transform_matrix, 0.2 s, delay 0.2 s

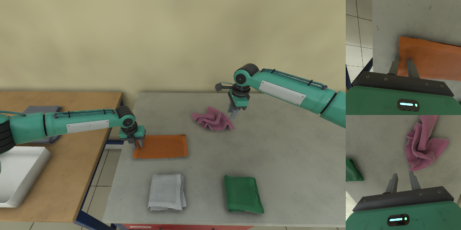R 654 -282 958, 0 -1 -100, 100 1 0, 32. L 570 175 819, 0 -10 -99, 3 -99 10, 24. Base. Head 0 46. Camera 137 0 1483, 69 0 -72, 0 -100 0
right matrix: -0.009 1.000 -0.001 0.654 1.000 0.009 -0.005 -0.282 -0.005 -0.001 -1.000 0.958; gripper: 0.032
left matrix: 1.000 0.027 0.001 0.570 0.027 -0.994 -0.102 0.175 -0.002 0.102 -0.995 0.819; gripper: 0.024
base: 0.000 0.000 0.000
head: -0.002 0.799

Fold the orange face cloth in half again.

right matrix: -0.010 1.000 0.000 0.654 1.000 0.010 -0.005 -0.282 -0.005 -0.001 -1.000 0.958
left matrix: 1.000 0.026 0.000 0.570 0.026 -0.994 -0.106 0.169 -0.003 0.106 -0.994 0.817; gripper: 0.012
